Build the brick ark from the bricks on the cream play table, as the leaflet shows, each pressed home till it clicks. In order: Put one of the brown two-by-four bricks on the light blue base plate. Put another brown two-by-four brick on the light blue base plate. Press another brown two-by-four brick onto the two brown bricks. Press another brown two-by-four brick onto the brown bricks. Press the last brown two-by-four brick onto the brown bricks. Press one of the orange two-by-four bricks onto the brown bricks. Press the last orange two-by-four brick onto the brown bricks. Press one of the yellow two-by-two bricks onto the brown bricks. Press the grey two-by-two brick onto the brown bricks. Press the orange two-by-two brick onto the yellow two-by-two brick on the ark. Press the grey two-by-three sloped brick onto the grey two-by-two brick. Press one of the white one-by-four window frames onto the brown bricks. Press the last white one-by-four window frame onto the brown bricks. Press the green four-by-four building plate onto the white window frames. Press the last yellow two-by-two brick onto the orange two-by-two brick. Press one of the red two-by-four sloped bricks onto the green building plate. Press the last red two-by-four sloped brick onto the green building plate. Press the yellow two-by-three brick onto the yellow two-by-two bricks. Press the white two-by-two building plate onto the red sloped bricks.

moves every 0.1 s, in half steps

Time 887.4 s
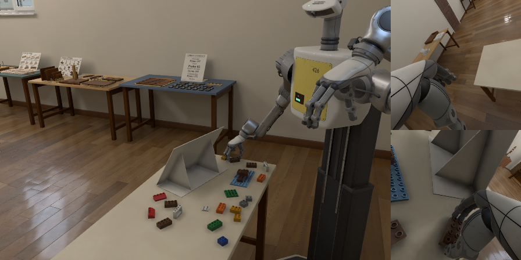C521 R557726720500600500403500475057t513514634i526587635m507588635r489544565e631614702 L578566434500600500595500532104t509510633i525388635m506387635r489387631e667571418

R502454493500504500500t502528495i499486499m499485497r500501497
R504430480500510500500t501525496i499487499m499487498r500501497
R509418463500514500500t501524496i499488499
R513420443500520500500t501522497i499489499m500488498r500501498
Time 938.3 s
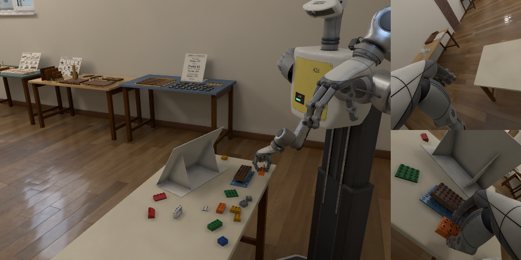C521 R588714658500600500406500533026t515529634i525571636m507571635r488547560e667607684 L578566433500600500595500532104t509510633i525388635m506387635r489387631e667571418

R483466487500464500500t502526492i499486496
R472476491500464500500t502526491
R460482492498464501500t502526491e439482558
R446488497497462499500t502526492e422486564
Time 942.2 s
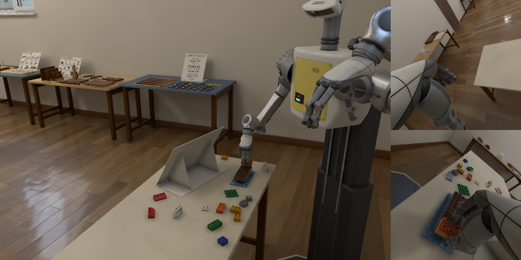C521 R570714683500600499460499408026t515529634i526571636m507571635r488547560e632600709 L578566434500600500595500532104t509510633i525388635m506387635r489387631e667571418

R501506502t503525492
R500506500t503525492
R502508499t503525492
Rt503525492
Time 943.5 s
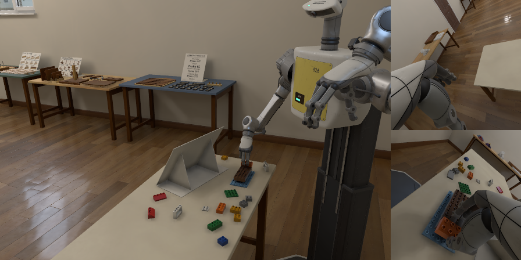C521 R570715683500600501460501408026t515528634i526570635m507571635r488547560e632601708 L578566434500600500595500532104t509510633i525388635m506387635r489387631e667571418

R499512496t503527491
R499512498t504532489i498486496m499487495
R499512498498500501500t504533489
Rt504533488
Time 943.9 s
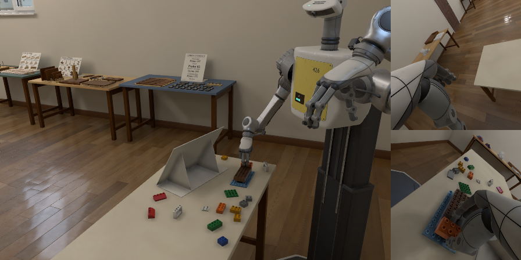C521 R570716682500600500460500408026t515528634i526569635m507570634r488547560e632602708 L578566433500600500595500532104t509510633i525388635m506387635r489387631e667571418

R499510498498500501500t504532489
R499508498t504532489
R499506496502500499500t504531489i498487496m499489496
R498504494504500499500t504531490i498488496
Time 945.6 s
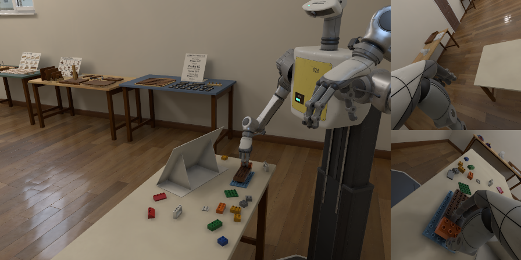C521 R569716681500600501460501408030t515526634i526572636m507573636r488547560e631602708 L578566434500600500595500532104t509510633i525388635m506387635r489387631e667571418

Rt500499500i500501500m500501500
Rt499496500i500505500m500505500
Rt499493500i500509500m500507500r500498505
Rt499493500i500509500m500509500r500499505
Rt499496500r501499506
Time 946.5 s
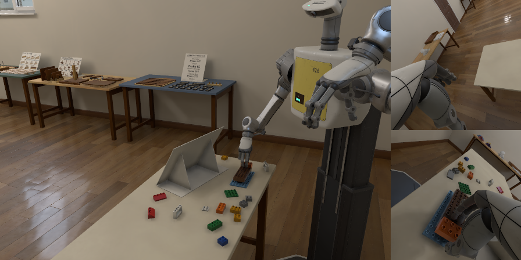C521 R569716681500600501460501408049t513518634i526583636m507583636r489544570e631602708 L578566434500600500595500532104t509510633i525388635m506387635r489387631e667571418

hold
hold
R501486496500502500500e505492503
R497462492500504500500e509472509
R491440478500510500500e508452516
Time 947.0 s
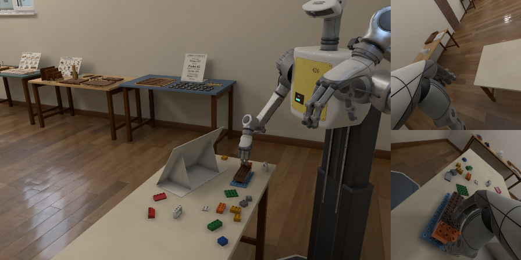C521 R569711680500600501457501410048t513519634i526583636m507583636r489544571e632599709 L578566434500600500595500532104t509510633i525388635m506387635r489387631e667571418

R479426454500520500500e501440521
R470428436500530500500
R466438423498534501500
R461450416498536501500
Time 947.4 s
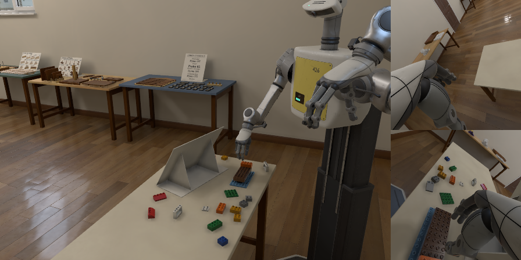C521 R562697666501600501439501421048t513519634i526583636m507583636r489544571e629586714 L578566434500600500595500532104t509510633i525388635m506387635r489387631e667571418

R459462415498538501500
R459472415498538501500
R460478416499538503500
R460484418499538503500
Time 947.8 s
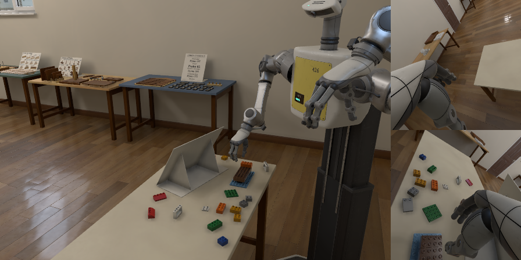C521 R553691648500600500419501442048t513519634i526583636m507583636r489544571e604580718 L578566434500600500595500532104t509510633i525388635m506387635r489387631e667571418

R463492422501538502500
R467498420500538500500
R467504418500536500500
R464510417501536502500
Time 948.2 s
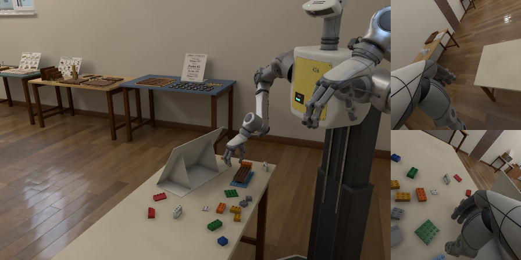C521 R546691630501600500406501466048t513519634i526583636m507583636r489544571e596597714 L578566434500600500595500532104t509510633i525388635m506387635r489387631e667571418

R461516416501536502500
R461522416500538500500
R461528416501538502500e490632406
R461534416501538502500
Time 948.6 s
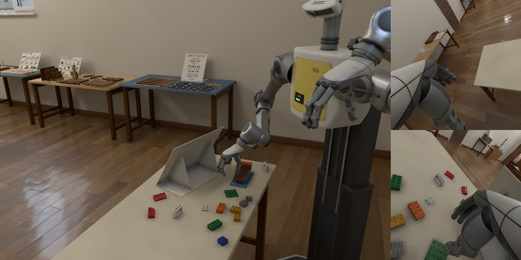C521 R538697612501600500400501494048t513519634i526583636m507583636r489544571e594625698 L578566433500600500595500532104t509510633i525388635m506387635r489387631e667571418

R461540416501538502500
R462550418501538502500
R463558420501538502500e487588374
R466562429501534502500e484568383
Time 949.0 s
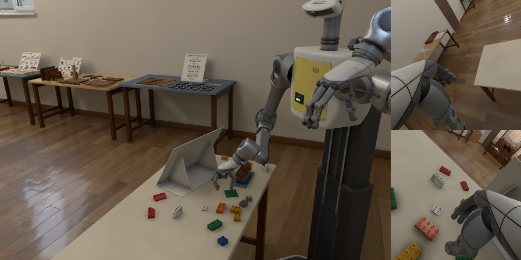C521 R529708594500600500402500522048t513519634i526583636m507583636r489544571e593647672 L578566433500600500595500532104t509510633i525388635m506387635r489387631e667571418

R472564440500528500500e487548399
R480558458500520500500
R489544478501512502500
R496528493
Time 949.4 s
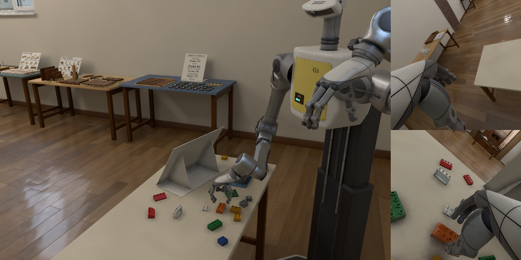C521 R525720586500600501406500534048t513519634i526583636m507583636r489544571e591655655 L578566433500600500595500532104t509510633i525388635m506387635r489387631e667571418

R500512500
hold
hold
hold
R501504504
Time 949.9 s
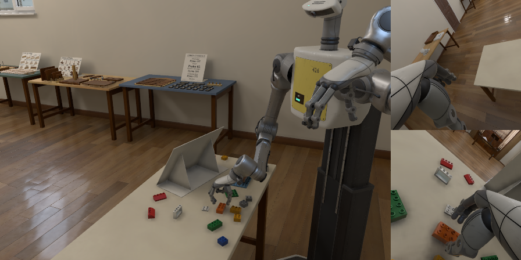C521 R525721586500600500406500534048t513519634i526583636m507583636r489544571e591655654 L578566433500600500595500532104t509510633i525388635m506387635r489387631e667571418

R502510506
R502522506498502501500
R501530504
R501524502500500500500
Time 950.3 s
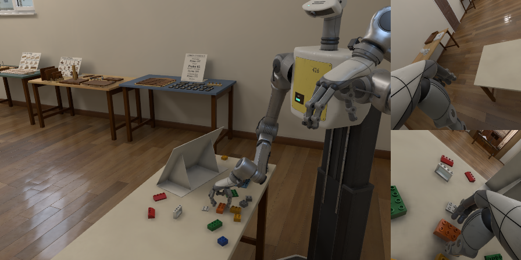C521 R526725587500600500406500535048t513519634i526583636m507583636r489544571e592655654 L578566433500600500595500532104t509510633i525388635m506387635r489387631e667571418

R500514500
hold
hold
hold
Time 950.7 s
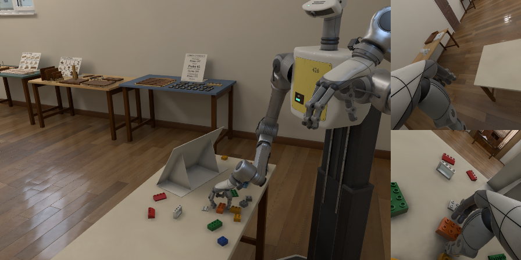C521 R525727587500600500406500534048t513519634i526583636m507583636r489544571e592655653 L578566433500600500595500532104t509510633i525388635m506387635r489387631e667571418

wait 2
Rt500502500i500497500m500498500
Rt501506500i500494500m500494500
Rt501509500i500491500m500491500
Rt502510500i500490500m500490500
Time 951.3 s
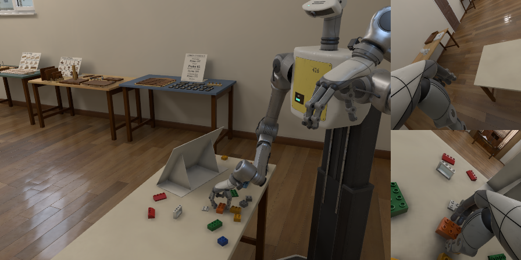C521 R525727587500600500406500534036t514525635i526577636m507577636r489544571e592655653 L578566433500600500595500532104t509510633i525388635m506387635r489387631e667571418

Rt501505500i500494500m500494500
Rt500500499
Rt501513496i499493498m500494497r500500499
Rt503527491i498487496m500489495r500500497
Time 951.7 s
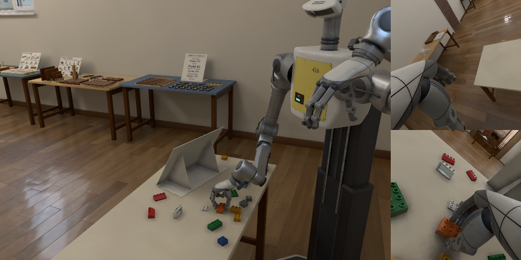C521 R525727587500600500406500534028t515528634i526572636m507572636r489544571e592655653 L578566433500600500595500532104t509510633i525388635m506387635r489387631e667571418

Rt504536486i497483494m499484493r500500497
Rt504535487r500500497
Rt504534487i498482494r500500497
Rt503534487r500500497
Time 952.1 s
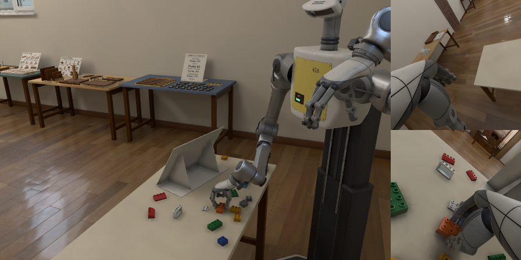C521 R525727587500600500406500534025t515530634i525571636m506572635r489544567e592655653 L578566433500600500595500532104t509510633i525388635m506387635r489387631e667571418

Rt503533487i498483494r500501497
Rt503531489i497484495m500485494r500501497
Rt503530489m500486494r500501497
Rt503529490i498485495r500501497
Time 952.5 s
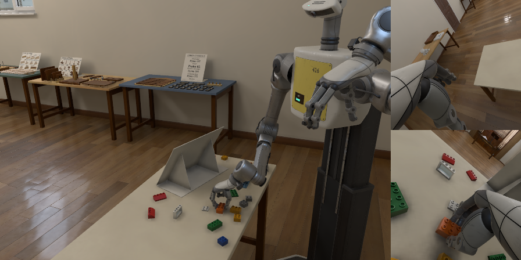C521 R525727587500600500406500534026t515530634i525571635m507572635r489545563e592655653 L578566433500600500595500532104t509510633i525388635m506387635r489387631e667571418

R501496504t502529490m499487495
R502474506500496500500t502528490r500501499e492494515
R504452507500492500500t502528490r500501499e491490528
R507438515498480501500t502528491
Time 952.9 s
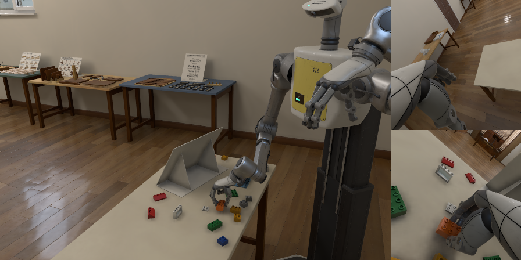C521 R526722587500600500405500532026t515529634i526571635m507572635r489546560e591654656 L578566433500600500595500532104t509510633i525388635m506387635r489387631e667571418

R512436523500470500500t502528491
R514444529500464500500t502528491i498486496
R516456530500464500500t502528490
R518468534499464498500t502528490e484452577
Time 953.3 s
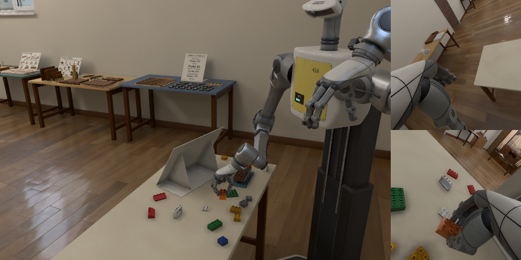C521 R528710592499600500400499508026t515529634i526571636m507572635r489546560e589647671 L578566433500600500595500532104t509510633i525388635m506387635r489387631e667571418

R518474536499464498500t502528490e481446576
R520480540500464500500t502528490e487442574
R523486543498464501500t502528490e490438573
R527492548497464499500t502527490
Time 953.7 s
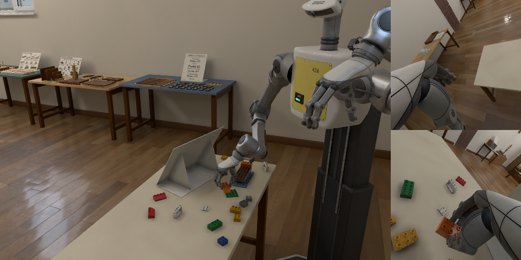C521 R532706600499600500402499481026t515530634i526571636m507572635r489546560e586635686 L578566433500600500595500532104t509510633i525388635m506387635r489387631e667571418

R528496552499462498500t502527490
R529498556499462498500t502527491
R533502561499464498500t502528491
R533504563498464501500t502528490i498485495
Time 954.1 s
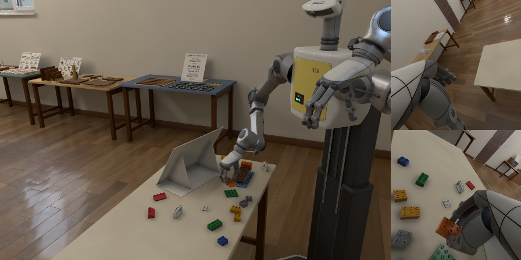C521 R539705611500600500411500455026t515530634i526571636m507572635r489546560e586620700 L578566433500600500595500532104t509510633i525388635m506387635r489387631e667571418

R534504565498464501500t502528490
R533504567500464500500t502528490
R530502566499464498500t502528491
R530500564499464498500t502528490
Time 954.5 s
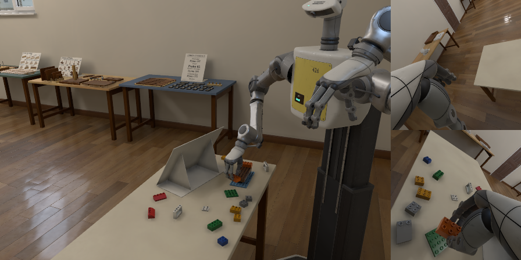C521 R545706623500600501424500435026t515529634i526571635m507572635r489546560e588606709 L578566434500600500595500532104t509510633i525388635m506387635r489387631e667571418

R529496562500464500500t502528490
R529494562500464500500t502528490
R526494559499464498500t502528491
R523498551497468499500t502528491
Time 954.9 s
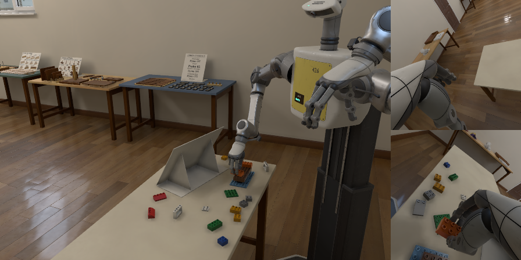C521 R551705638500600500447500415026t515529634i526571635m507572635r489546560e592595714 L578566434500600500595500532104t509510633i525388635m506387635r489387631e667571418

R518504542498472501500t502528490
R515514531500480500500t502528490
R508520518502488499500t502528490
R503514508t502528490
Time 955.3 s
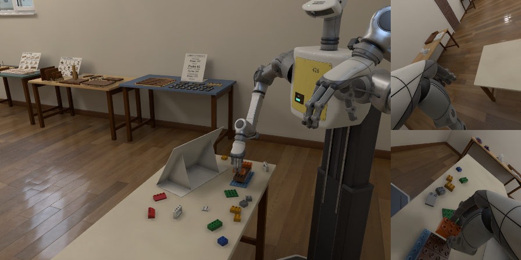C521 R554707644500600500461500408026t515529634i526571635m507572635r489546560e597595715 L578566434500600500595500532104t509510633i525388635m506387635r489387631e667571418

R501504502t502528490
R503500501t502528490
Rt502528490
Rt502528490
R503502501497502499500t502528490
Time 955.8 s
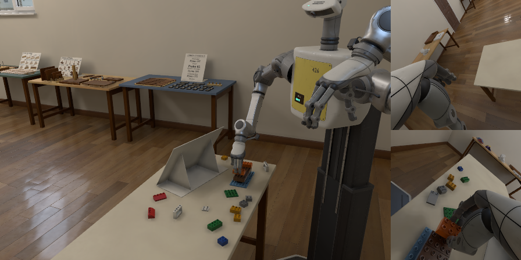C521 R554708645500600500461500408026t515529634i526571635m507572635r489546560e597595714 L578566434500600500595500532104t509510633i525388635m506387635r489387631e667571418

R503508503t502528490
R503522503498502501500t502528490
R502532499t502528490
R502526499t501528490
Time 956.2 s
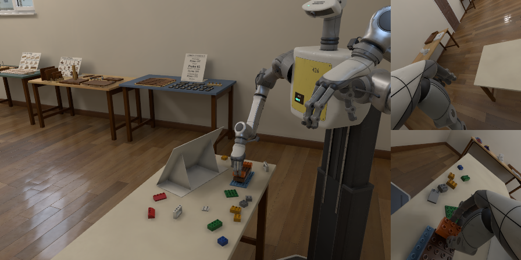C521 R554712645500600499460499409026t515529634i526571635m507572635r489546560e600600713 L578566434500600500595500532104t509510633i525388635m506387635r489387631e667571418

R500514500500500500500t501528490
R501508502t501528490
R503506501t501528490
R503504501t501528490
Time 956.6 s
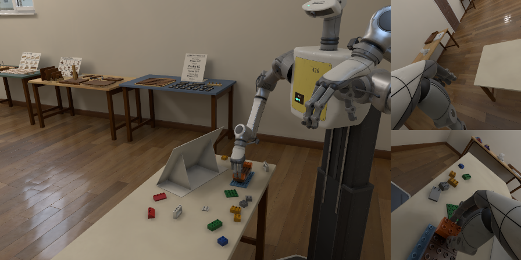C521 R554715645500600499460499409026t515529634i526571635m507572635r489546560e600602712 L578566434500600500595500532104t509510633i525388635m506387635r489387631e667571418

Rt501528490
Rt501528490
Rt501528490
Rt501528490
R501500502498500501500t501528490
R501502504t501528490
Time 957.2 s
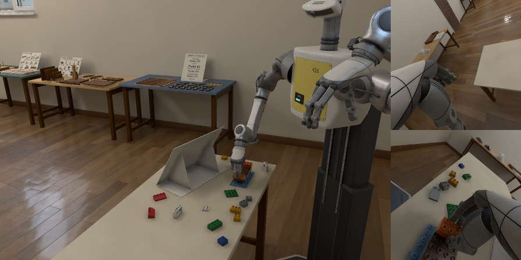C521 R554715645500600498460499408026t515529634i526571635m507572635r489546560e601602712 L578566434500600500595500532104t509510633i525388635m506387635r489387631e667571418

R503504503498500501500t501528490
R503508503t501528490
R504510505t501528490
R504512505t501528490
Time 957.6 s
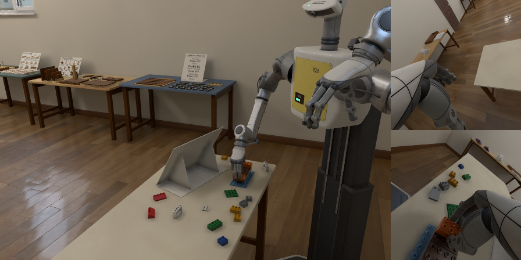C521 R554716645500600497460498408025t515530634i526572635m507572635r489546560e602603711 L578566433500600500595500532104t509510633i525388635m506387635r489387631e667571418

R504512505t501528490i498484495m499486494
R504512505502500499500t501529490i498483495m499485494
R504510505504500499500t501529490
Rt501529489
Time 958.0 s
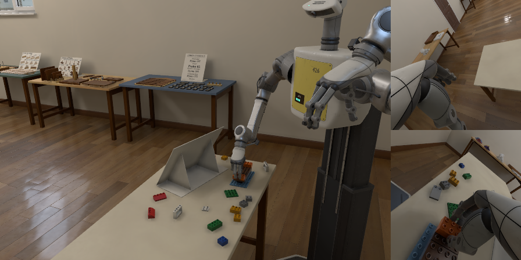C521 R554716645500600499460499408025t515530633i527572635m507572635r489546560e601603711 L578566433500600500595500532104t509510633i525388635m506387635r489387631e667571418

R504506507500500500500t501529489
R505504509496500501500t501529489
R505504509494500502500t501530489i497482494m499484494
R504502507494500502500t501530489
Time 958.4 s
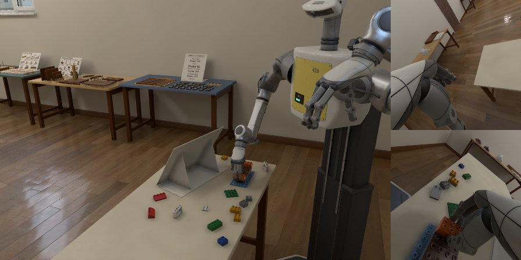C521 R555716646500600497460497408025t515531633i527572636m507572635r489546560e604604711 L578566433500600500595500532104t509510633i525388635m506387635r489387631e667571418

R504500505498500501500t501530489
R503498501502500499500t501529490
Rt501529490i497483495
Rt501529490m499485494
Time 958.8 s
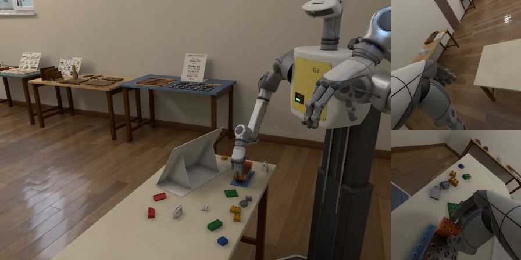C521 R555716646500600497460497408026t515530634i527571635m507572635r489546560e604603711 L578566434500600500595500532104t509510633i525388635m506387635r489387631e667571418

Rt501529490i497484495
Rt501528490m499486495
Rt501521494i498488497m499490497
Rt500507498i500496499m500496499
Rt500499500i501500500m501500500
Ri500501500m500501500
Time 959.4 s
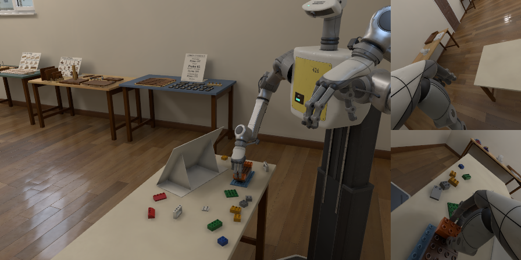C521 R555716646500600497460497408029t515527634i527573636m507573636r489546560e604603711 L578566434500600500595500532104t509510633i525388635m506387635r489387631e667571418

hold
Rt500500499i500501500m500501500
Rt500498500i500503500m500503500
Rt499494500i500507499m500507499r500499503
Rt499491500i499509499m500509499r500499506
Rt498490500i499510500m500510500r500499506
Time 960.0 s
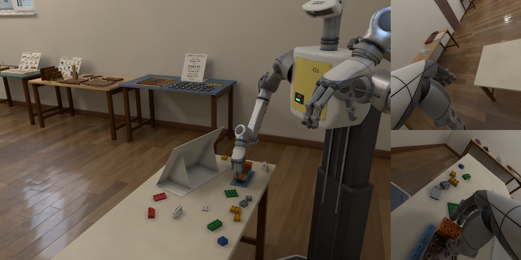C521 R555716646500600497460497408042t514522634i526580635m507580635r489545563e604604711 L578566434500600500595500532104t509510633i525388635m506387635r489387631e667571418

Rr500499506
Rr500499505
Rr500499504
hold
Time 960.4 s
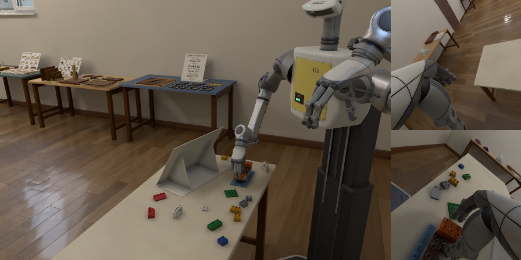C521 R555716646500600497460497408055t513515634i525586636m507587635r489544571e604604711 L578566434500600500595500532104t509510633i525388635m506387635r489387631e667571418

hold
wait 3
R501496502500502500500
R499476504500504500500
R499454509500510500500
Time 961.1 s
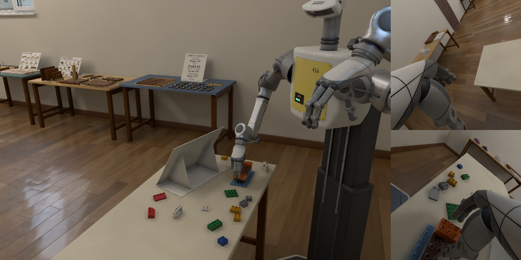C521 R555713647500600497458497409055t513515634i525586636m507587635r489544571e604602712 L578566434500600500595500532104t509510633i525388635m506387635r489387631e667571418

R494450521500522500500
R494460532502532499500
R496476539503536501500
R498486545501538502500
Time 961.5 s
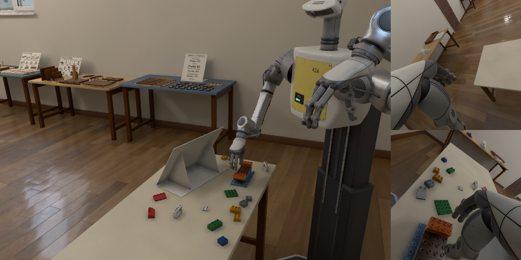C521 R553705654500600498438498421055t513515634i525586636m507587635r489544571e610594715 L578566434500600500595500532104t509510633i525388635m506387635r489387631e667571418

R500494551500538500500
R503498552500538500500
R504502556501538502500
R508502561503540501500
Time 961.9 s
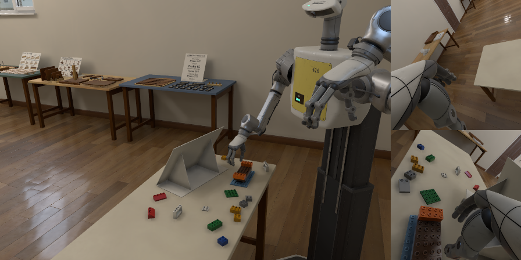C521 R553705665499600498419498442055t513515634i525586636m507587635r489544571e624595713 L578566434500600500595500532104t509510633i525388635m506387635r489387631e667571418

R511502564503538501500
R512504568503538501500
R513504571502538499500
R513504571500538500500
